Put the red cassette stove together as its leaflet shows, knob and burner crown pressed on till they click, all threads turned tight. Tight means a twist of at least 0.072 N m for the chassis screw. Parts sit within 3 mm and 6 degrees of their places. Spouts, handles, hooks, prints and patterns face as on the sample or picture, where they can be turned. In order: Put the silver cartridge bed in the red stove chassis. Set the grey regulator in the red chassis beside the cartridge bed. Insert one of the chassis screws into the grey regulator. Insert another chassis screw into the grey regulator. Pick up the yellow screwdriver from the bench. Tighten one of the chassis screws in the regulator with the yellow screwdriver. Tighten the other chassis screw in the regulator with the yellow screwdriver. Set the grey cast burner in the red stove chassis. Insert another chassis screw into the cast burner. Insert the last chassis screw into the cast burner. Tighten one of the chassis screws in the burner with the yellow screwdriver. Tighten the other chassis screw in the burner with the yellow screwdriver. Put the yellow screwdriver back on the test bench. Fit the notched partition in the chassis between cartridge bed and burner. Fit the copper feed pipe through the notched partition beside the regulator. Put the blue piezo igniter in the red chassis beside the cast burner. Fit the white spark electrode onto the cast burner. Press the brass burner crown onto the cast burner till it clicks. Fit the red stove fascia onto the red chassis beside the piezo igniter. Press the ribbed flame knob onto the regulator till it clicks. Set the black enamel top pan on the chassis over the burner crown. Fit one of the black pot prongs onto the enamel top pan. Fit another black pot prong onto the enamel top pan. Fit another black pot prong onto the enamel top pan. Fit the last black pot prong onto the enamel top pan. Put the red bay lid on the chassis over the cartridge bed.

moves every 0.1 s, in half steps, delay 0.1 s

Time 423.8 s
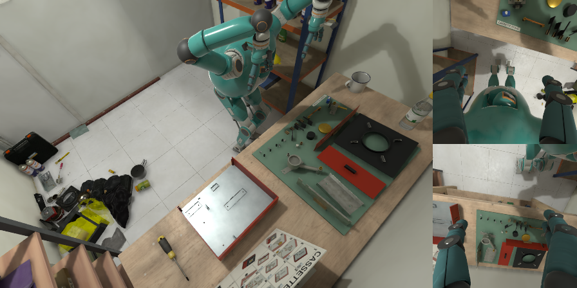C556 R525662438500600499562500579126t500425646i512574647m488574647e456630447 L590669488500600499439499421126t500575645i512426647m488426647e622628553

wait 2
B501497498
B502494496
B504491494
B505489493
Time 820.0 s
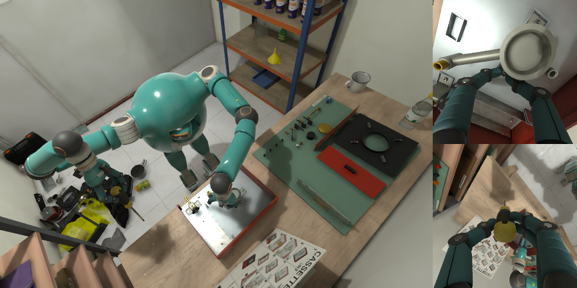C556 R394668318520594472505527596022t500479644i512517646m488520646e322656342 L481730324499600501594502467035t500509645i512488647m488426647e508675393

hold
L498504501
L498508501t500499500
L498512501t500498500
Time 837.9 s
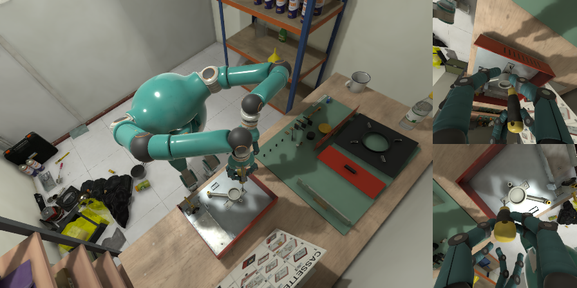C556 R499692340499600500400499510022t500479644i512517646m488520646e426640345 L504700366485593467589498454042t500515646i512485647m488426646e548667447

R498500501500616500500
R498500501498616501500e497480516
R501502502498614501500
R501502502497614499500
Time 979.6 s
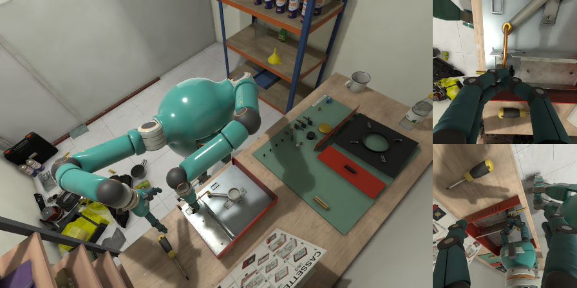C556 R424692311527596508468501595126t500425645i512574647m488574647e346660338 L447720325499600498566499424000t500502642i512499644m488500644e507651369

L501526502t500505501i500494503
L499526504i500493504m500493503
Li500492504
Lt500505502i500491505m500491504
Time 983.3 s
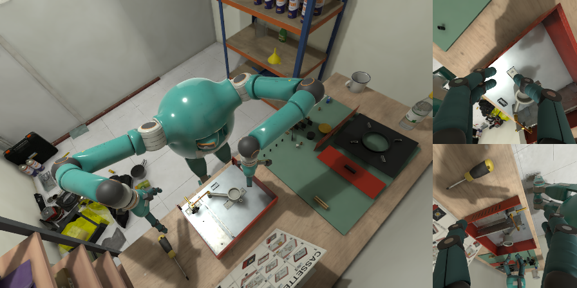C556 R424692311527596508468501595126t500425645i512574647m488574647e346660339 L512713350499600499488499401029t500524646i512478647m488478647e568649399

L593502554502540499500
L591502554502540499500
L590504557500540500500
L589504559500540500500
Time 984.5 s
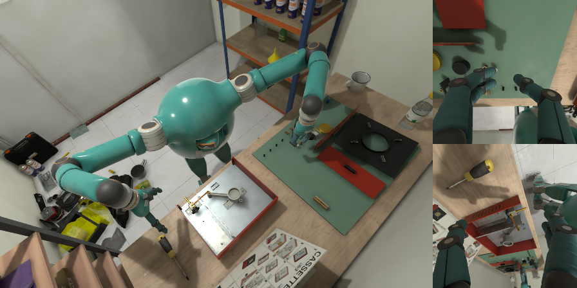C556 R424692311527596508468501595126t500425645i512574647m488574647e346660338 L569716392499600500415499447029t500524646i512478647m488478647e584660465

L575506576502540499500
L574508579502540499500
L573508581500540500500
L571508582500540500500e463510569
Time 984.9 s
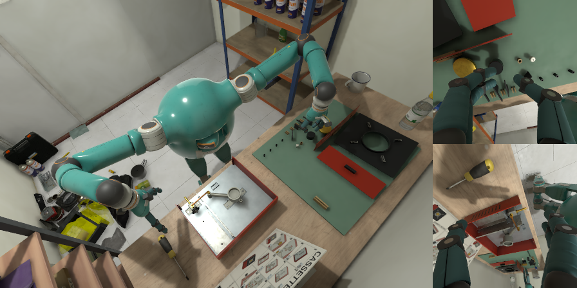C556 R424692311527596508468501595126t500425645i512574647m488574647e346660338 L586718409499600500403499474029t500524646i512478647m488478647e577661483

L568508585500540500500e463512562
L566510586500540500500e464510556
L566510588499540498500
L565510588499540498500
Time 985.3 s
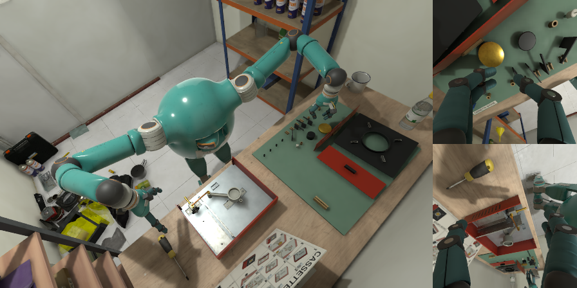C556 R424692311527596508468501595126t500425645i512574647m488574647e346659339 L601720428500600500400500504029t500524646i512478647m488478647e568663496

L560508588502538499500
L554508583502536499500e475508527
L549508579500534500500e478512524
L546508576500532500500e483508518
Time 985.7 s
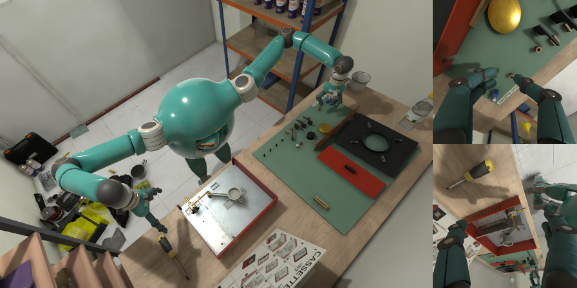C556 R424692311527596508468501595126t500425645i512574647m488574647e346660338 L613722447499600500405499530029t500524646i512478647m488478647e563664502

L542508572499528498500e486504515
L538508565499526498500e489504512
L530506553502522499500e494504506
L519504534502514499500
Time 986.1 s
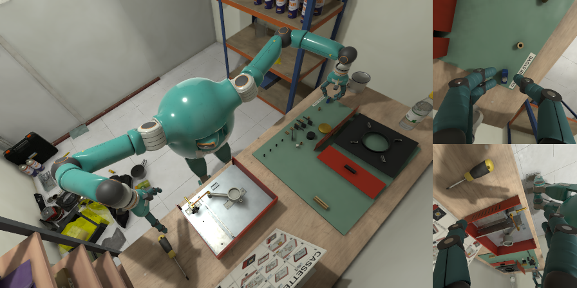C556 R424692311527596508468501595126t500425645i512574647m488574647e346660339 L621724461500600500412500548029t500524646i512478647m488478647e560665505

L510502518500508500500
hold
hold
hold
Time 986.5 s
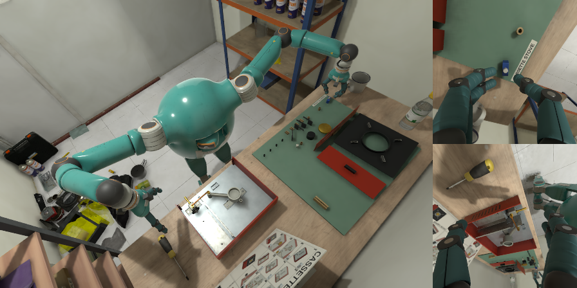C556 R424692311527596508468501595126t500425645i512574647m488574647e346660338 L622724464500600500414500551029t500524646i512478647m488478647e560665505

L500500500
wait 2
L497512499
L497526499
L498538501
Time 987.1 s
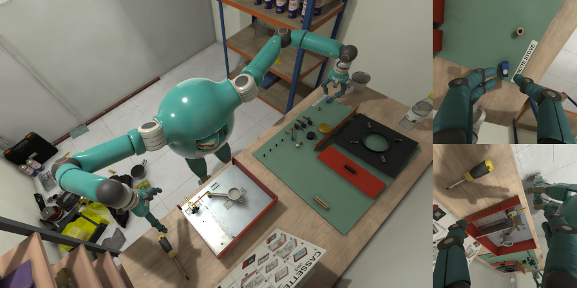C556 R424692311527596508468501595126t500425645i512574647m488574647e346660338 L622726463500600500414500551029t500524646i512478647m488478647e560665505

L498542501
L497532499499500498500
L499520498
hold
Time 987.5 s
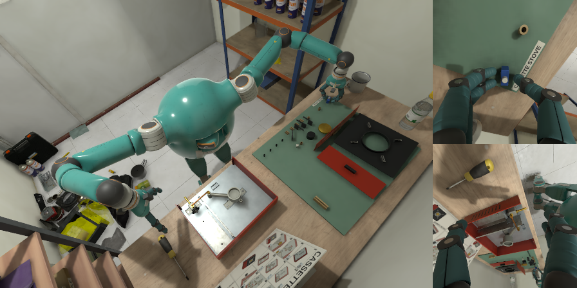C556 R424692311527596508468501595126t500425645i512574647m488574647e346660338 L622734463500600500414501551029t500524646i512478647m488478647e560666505

hold
hold
Lt500494500i500506500m500505500
hold
Lt500494500i500506500m500505500
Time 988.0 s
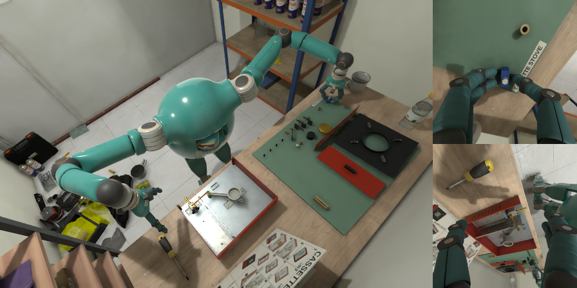C556 R424692311527596508468501595126t500425645i512574647m488574647e346660338 L622734463501600500414501551021t500519646i512481647m488481647e560666505

Lt500494500i500506500m500505500
Lt500494500i500506500m500505500
Lt500494500i500506500m500505500
Lt500499499i500502499m500506499
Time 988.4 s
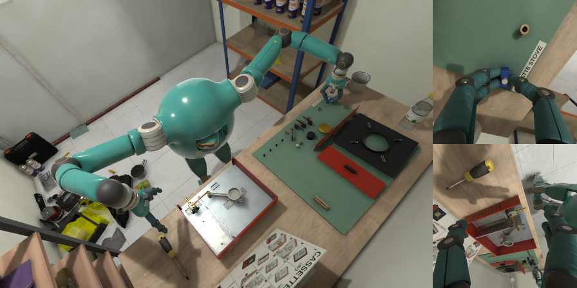C556 R424692311527596508468501595126t500425645i512574647m488574647e346660338 L622734463501600500414501551011t500514646i512486648m488485647e560666505

Lt500493497i500506497m500505498
Lt500487494i500510495m500508496
Lt500482491i500513494m500511495
Lt500483492i500513495
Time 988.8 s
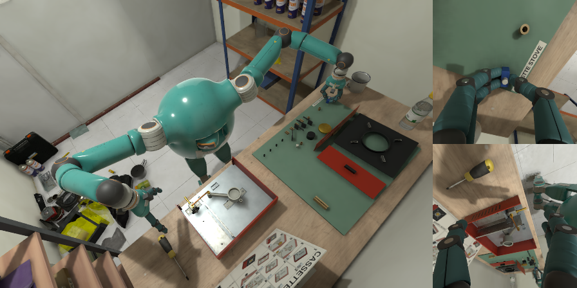C556 R424692311527596508468501595126t500425645i512574647m488574647e346660338 L622734463501600500414501551009t500513645i512488647m488487646e560666505

hold
hold
L500498500
L500494500
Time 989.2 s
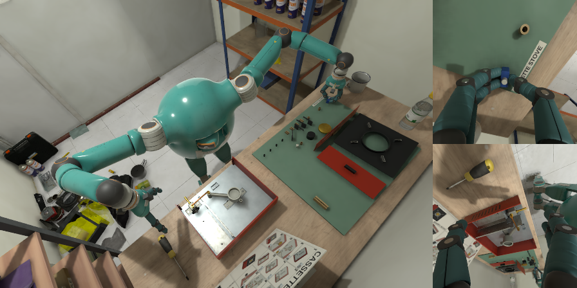C556 R424692311527596508468501595126t500425645i512574647m488574647e346660338 L622734463501600500414501551009t500513645i512487647m488487646e560666505

L500488500
L500484500
L500482500e499506503
L500480500
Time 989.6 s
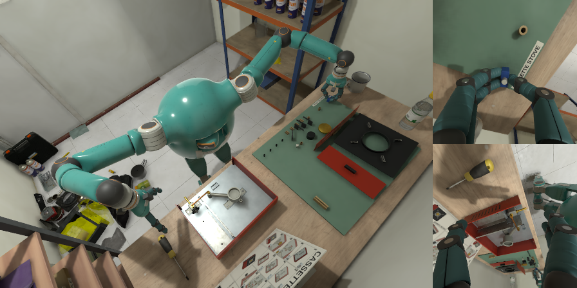C556 R424692311527596508468501595126t500425645i512574647m488574647e346660338 L622731463500600500414501551009t500513645i512487647m488487646e560666505

L497484490
L489488480
L479484461500502500500
L471474442500504500500
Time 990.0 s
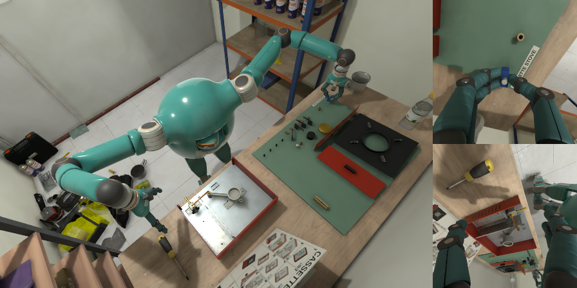C556 R424692311527596508468501595126t500425645i512574647m488574647e346660338 L620728460501600500414501551009t500513645i512487647m488487646e560666505

L463470432501504502500
L459470427501504502500e518500484
L457470426500504500500e521502481
L455472426500504500500e522498478
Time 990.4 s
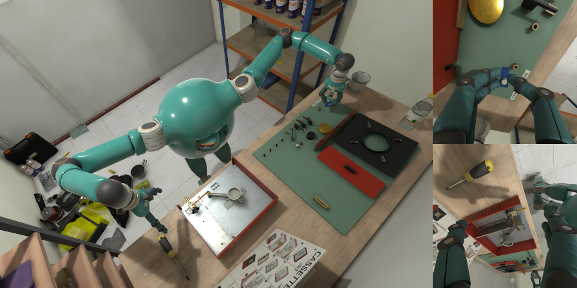C556 R424692311527596508468501595126t500425645i512574647m488574647e346660338 L611720443501600500416500554009t500513645i512487647m488487646e563665501

L454474429
L454474429500504500500
L451474428
L447476429499504503500
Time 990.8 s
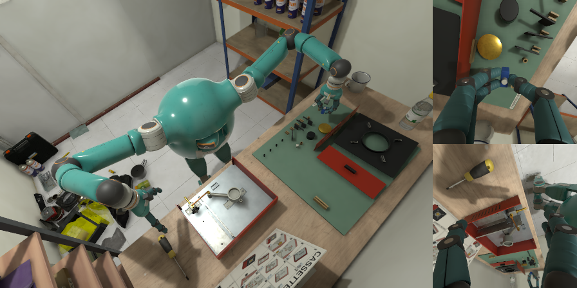C556 R424692311527596508468501595126t500425645i512574647m488574647e346660338 L600714427501600500417501556009t500513645i512487647m488487646e569663495

L440476427499506503500
L435476422500506500500
L430478420500504500500
L428480420500504500500
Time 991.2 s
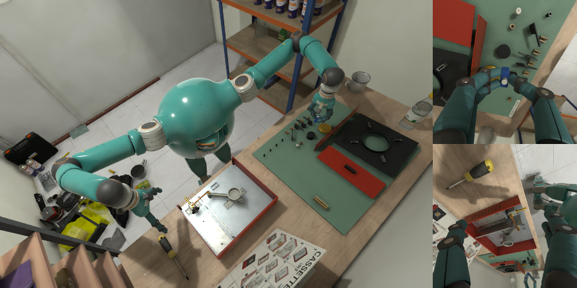C556 R424692311527596508468501595126t500425645i512574647m488574647e346660338 L588710413501600500420500559009t500513645i512487647m488487646e574661487

L427484423498506501500
L424486428499506503500
L420488429501504502500
L421490431500504500500e520482412
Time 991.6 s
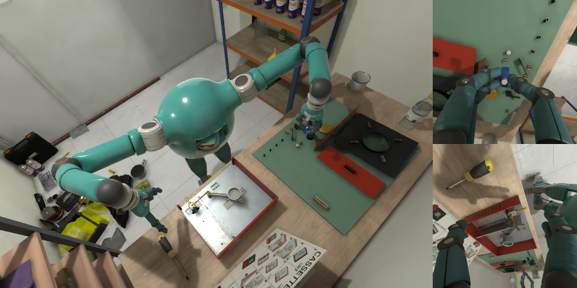C556 R424692311527596508468501595126t500425645i512574647m488574647e346660338 L571706396500600500422500562009t500513645i512487647m488487646e582659471

L418492434498506501500e511478412
L416494437498506501500e506478410
L414500442501504502500
L412502442501504502500
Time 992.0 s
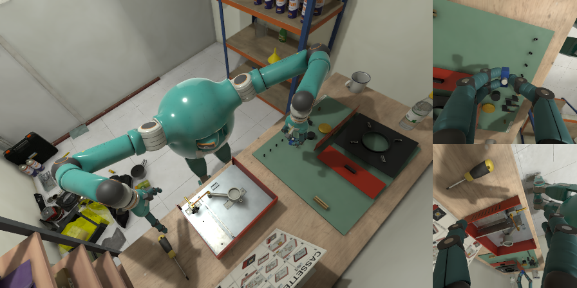C556 R424692311527596508468501595126t500425645i512574647m488574647e346659338 L550705380500600500425500566009t500513645i512487647m488487646e585654445

L411504445498506501500
L407506448498506501500e479482404
L406510451500504500500e470480402
L405512453500504500500e463486400
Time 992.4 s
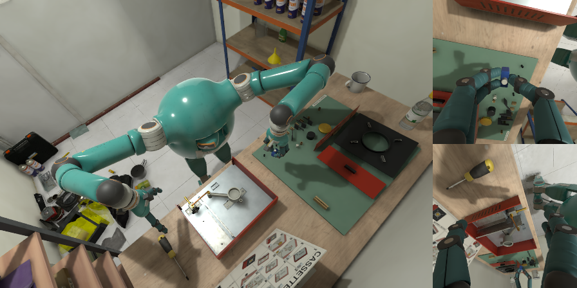C556 R424692311527596508468501595126t500425645i512574647m488574647e346660338 L530706368500600500427500568009t500513645i512487647m488487646e580651423

L402514456498506501500e456490403
L400516459498506501500e451492407
L404518464501504502500e444496411
L407518467499504503500e443498422
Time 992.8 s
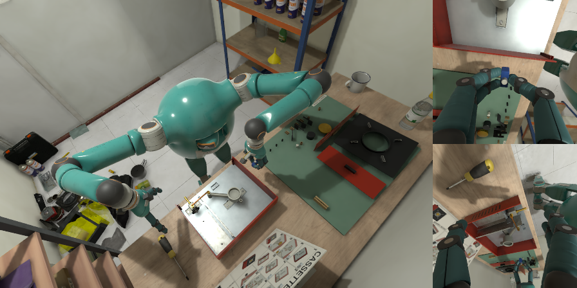C556 R424692311527596507468501595126t500425645i512574647m488574647e346659338 L508710359500600500430500571009t500513645i512487647m488487646e569649402

L415520471498504501500m500512495e442500431
L418520474498504501500e439502436
L417520479500504500500e436504439
L418522480501504502500e436506445
